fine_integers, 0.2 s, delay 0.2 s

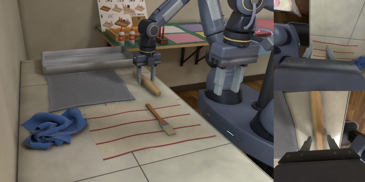R 379 -284 27, 0 0 -100, -100 -3 0, 54. L 364 189 198, 0 0 -100, 100 1 0, 45. Base. Camera 811 660 480, -34 -83 -44, -93 37 3
37905,-28383,2683,22549,-21859,18,5413,36355,18943,19818,22127,22242,-4,4481,0,0,0

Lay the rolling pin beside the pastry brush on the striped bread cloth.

37924,-28417,2640,22547,-21866,11,4033,36361,18940,19818,22127,22242,-5,4481,0,-3,0
